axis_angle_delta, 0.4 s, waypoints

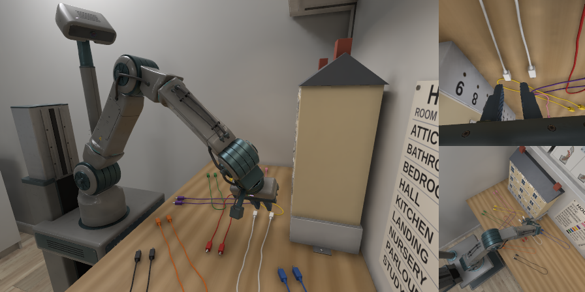R 615 37 941, 18 58 -79, -98 16 -11, 23. Base. Camera 680 -521 1268, -31 91 -26, 95 32 -2

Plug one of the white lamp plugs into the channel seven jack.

position: 1.8 3.1 -4.0; rotation: -0.14 -0.57 -0.81 6.8
base: 0.0 0.0 0.0
